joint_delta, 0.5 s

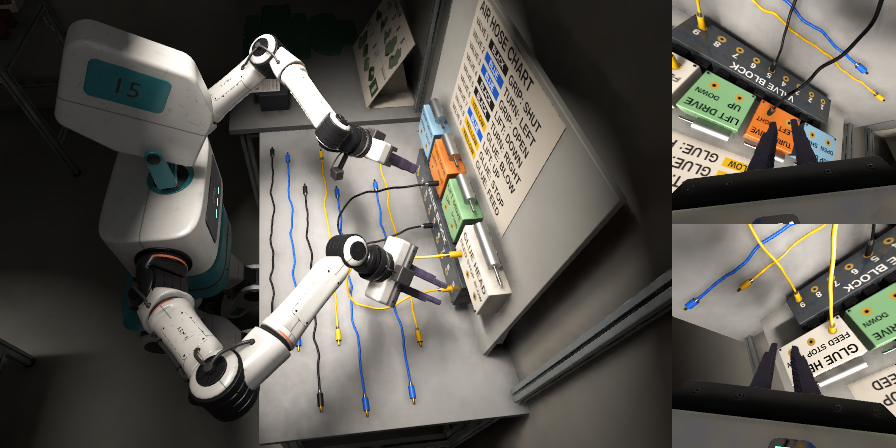R joints 127 51 -114 105 -111 64 -77, 630 -273 213, 76 -8 -64, 46 76 46, 25. L joints 125 15 -107 89 -106 78 -62, 628 69 243, 75 14 -65, -49 77 -41, 25. Torso joints 248. Base. Camera 374 -655 1037, 6 58 -82, 100 -10 0

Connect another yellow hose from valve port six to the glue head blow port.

R498386476426516650571503 L510518432439546625509497 B500500500
